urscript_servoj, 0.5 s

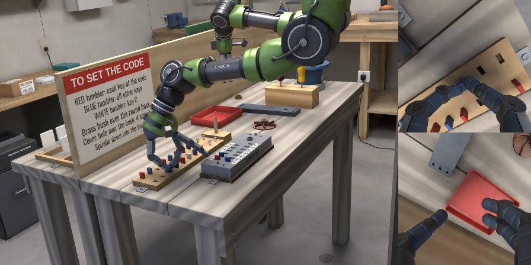R joints 14 -1 103 -34 -80 -122, 466 -380 150, 0 0 -100, -29 96 0, 45, tips 0 -31 145, 12 30 146, -12 30 146. L joints -16 10 71 -32 -59 -126, 542 141 37, -8 3 -100, 88 47 -6, 45, tips 0 7 145, 12 -103 128, -12 -8 144. Torso joints 776. Base. Camera 197 1098 490, 24 -91 -34, -97 -22 -10
servoj([0.2467, -0.0178, 1.7934, -0.5928, -1.4000, -2.1207]) # right
rq_move(165) # right
set_thumb([0.000, -0.031, 0.145]) # right
set_index([0.012, 0.030, 0.146]) # right
set_middle([-0.012, 0.030, 0.146]) # right
servoj([-0.2791, 0.1683, 1.2460, -0.5565, -1.0284, -2.1983]) # left
rq_move(164) # left
set_thumb([0.000, 0.007, 0.145]) # left
set_index([0.012, -0.103, 0.128]) # left
set_middle([-0.012, -0.008, 0.144]) # left
set_torso([0.776])
set_base([0.000, 0.000, 0.0000])

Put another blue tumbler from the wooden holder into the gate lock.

servoj([0.2469, -0.0185, 1.7943, -0.5927, -1.4000, -2.1208]) # right
rq_move(164) # right
set_thumb([0.000, -0.032, 0.145]) # right
set_index([0.012, 0.031, 0.146]) # right
set_middle([-0.012, 0.031, 0.146]) # right
servoj([-0.2887, 0.1225, 1.4343, -0.5220, -1.1555, -2.2712]) # left
rq_move(194) # left
set_thumb([0.000, 0.000, 0.142]) # left
set_middle([-0.012, -0.001, 0.141]) # left
set_base([0.000, 0.000, 0.0001])
